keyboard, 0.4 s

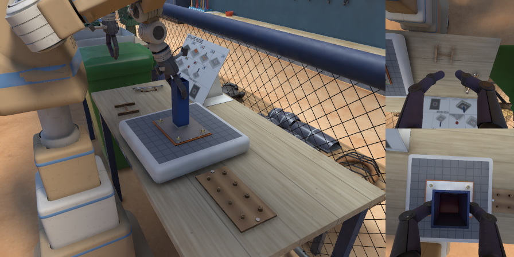R -48 390 933, 32 93 19, 51 1 -86, 40, tips 0 -29 146, 0 28 146. L -350 340 1248, 0 100 0, -56 0 83, 20, tips 0 19 146, 0 -18 146. Base. Camera 599, 0 50 87, 100 1 0

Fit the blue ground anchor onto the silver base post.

R> f13 x15
